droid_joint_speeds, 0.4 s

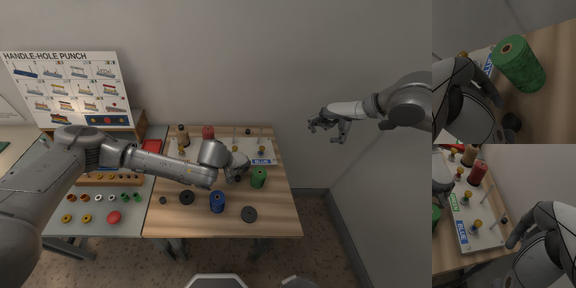R joints 30 86 -30 126 86 -52 3, 547 -350 223, 0 0 -100, 71 70 0, 28, tips 15 20 123, 17 81 124, 7 47 80, -11 43 71. L joints 63 30 -92 110 28 -50 58, 519 -90 26, 0 0 -100, -57 82 0, 19, tips 16 -26 122, 17 -75 123, 7 -47 80, -11 -43 71. Torso joints 752. Base. Head 0 48. Camera 134 -3 649, 67 0 -75, 0 -100 0

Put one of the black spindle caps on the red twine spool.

[0.00, 0.00, 0.00, 0.00, 0.00, 0.00, 0.00, 0.73, 0.000, 0.000, 0.000, 0.000, 0.000, 0.000, 0.000, 0.000, 0.000, 0.000, 0.000, 0.000, -0.06, -0.04, -0.02, -0.08, -0.05, 0.03, -0.02, 0.82, 0.000, 0.000, 0.000, 0.000, 0.000, 0.000, 0.000, 0.000, 0.000, 0.000, 0.000, 0.000, 0.000, 0.000, 0.000, 0.000, 0.00, 0.00]
